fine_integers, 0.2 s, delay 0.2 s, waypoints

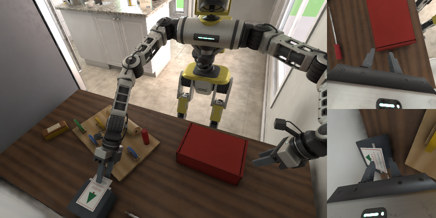R 755 -220 884, 70 -3 -71, -71 3 -70, 38. L 549 292 984, -3 -51 -86, -87 44 -24, 38. Base. Camera 914 131 1519, -64 -30 -71, -37 93 -6
75534,-22006,88397,-17322,17999,-7416,3768,54863,29172,98429,13808,-24104,6440,3800,0,0,0

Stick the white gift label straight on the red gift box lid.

75542,-21986,88418,-17308,17989,-7434,3768,54827,29087,98474,13817,-24053,6425,3800,-2,-1,3
